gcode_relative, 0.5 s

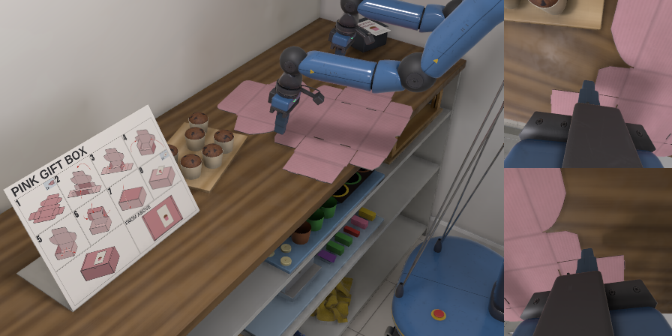R 590 -177 76, 14 -1 -99, -4 -100 0, 0. L 617 252 72, 14 -1 -99, -4 -100 0, 0. Base. Camera 38 1744 1105, 33 -74 -59, -91 -41 0

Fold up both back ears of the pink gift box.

T1 G91 G1 X10.6 Y2.5 Z-59.2 A0.0 B-0.7 C-0.2 S0.3
T2 G91 G1 X5.3 Y-1.0 Z-56.5 A-0.1 B-0.3 C-0.2 S0.2
